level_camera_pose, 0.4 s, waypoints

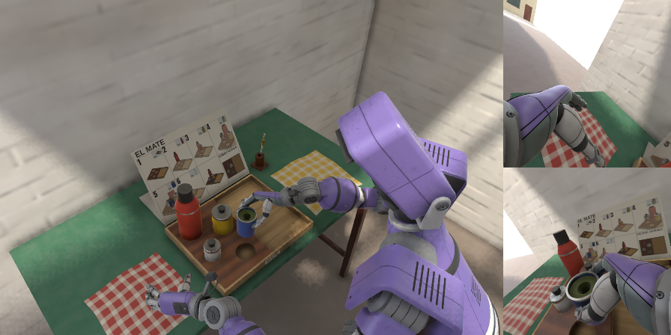R -11 1009 827, -60 60 -53, -68 -3 73, 59, tips 14 14 124, 20 89 128, 4 87 126, -13 85 122. L -229 981 574, -31 50 81, 93 -1 36, 95, tips 15 8 124, 21 -102 126, 4 -102 126, -12 -102 122. Base. Camera 1154, 0 68 73, 100 0 0
R497752457440560447432497573059t500500500i500500500m500500500r500500500 L443745393469550581593499536095t500500500i500500500m500500500r500500500 B500500500

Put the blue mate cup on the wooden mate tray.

R496761444450560437420497560044t499519497i500498501m501484498r500499500
